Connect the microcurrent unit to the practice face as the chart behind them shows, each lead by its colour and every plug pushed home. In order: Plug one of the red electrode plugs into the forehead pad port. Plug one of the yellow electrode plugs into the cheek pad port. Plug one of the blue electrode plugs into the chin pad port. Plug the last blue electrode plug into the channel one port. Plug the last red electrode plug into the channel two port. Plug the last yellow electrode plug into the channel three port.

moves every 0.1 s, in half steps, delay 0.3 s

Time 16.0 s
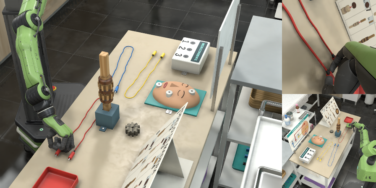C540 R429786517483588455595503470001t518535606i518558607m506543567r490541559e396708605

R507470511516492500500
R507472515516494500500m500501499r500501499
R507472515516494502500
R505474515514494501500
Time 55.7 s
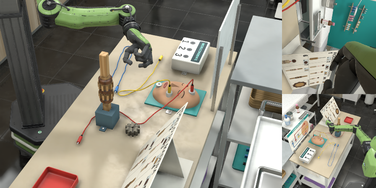C540 R495724562464540415592497460013t517527606i517567608m506544574r490540566e418700612

hold
hold
hold
R499514510500498498500
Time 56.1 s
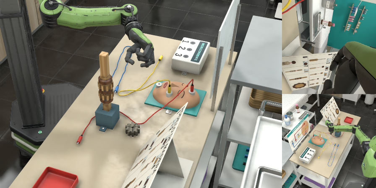C540 R497724563464539415592498460013t517527606i517567608m506544574r490540566e418700612

R496528522502496496500
R492544533505494492500
R489558543507492491500
R484568553509492491500
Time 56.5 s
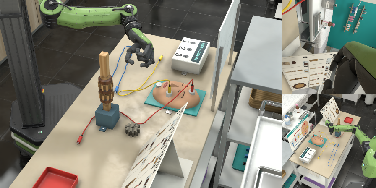C540 R497726564466540415592497461013t517527606i517567608m506544574r490540566e417700612

R478572558513490489500
R475572562515488490500
R471570563517488490500
R469568565519488490500
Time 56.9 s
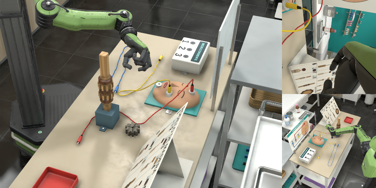C540 R494739574474547416594493467013t517527606i517567608m506544574r490540566e412700611

R467564567521488490500
R465562569525490493500
R461560570527490495500
R460556572529490495500
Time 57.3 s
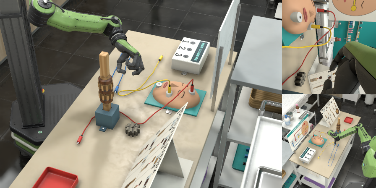C540 R488754588486559420596489475013t517527606i517567608m506544574r490540566e408694609

R460552574530492497500
R460550576532492499500
R460544574532494501500
R468532557526496501500
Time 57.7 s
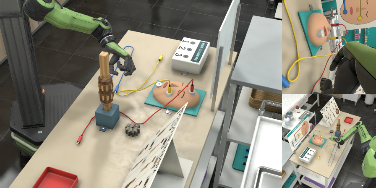C540 R480767603494574433597490480013t517527606i517567608m506544574r490540566e409688607

R478520538518498502500e546458503
R485516531514498503500e595430514
R487516529512498503500e581448516
R488514523510500503500e537480510
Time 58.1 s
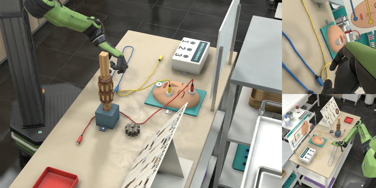C540 R472775617497586449598494482013t517527606i517567608m506544574r490540566e413682607

R489508511e510494503
R494504501502500500500e502498500
R498502500e500500500
Re498500500
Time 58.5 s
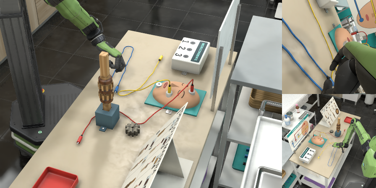C540 R470778623495589455598497483013t517527606i517567608m506544574r490540566e424676610

Re500498500
Re500498500
R498502498
R495508489500502502500
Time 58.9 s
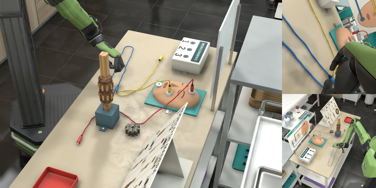C540 R470778623495590456598497483013t517527606i517567608m506544574r490540566e424676610

R492516477500504504500
R488524463500506504500
R483528454499506506500
R483524454497506506500
